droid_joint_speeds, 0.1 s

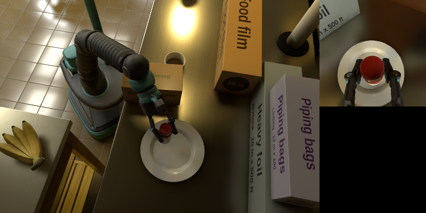R joints -8 18 49 -10 61 -168, 749 59 1040, 80 -5 -60, -6 -100 0, 41. Torso joints 154. Camera 939 -105 1760, -35 25 -90, 56 83 1

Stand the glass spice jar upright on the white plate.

[-0.02, 0.04, -0.08, -0.07, 0.09, 0.05, 0.69, 0.000]
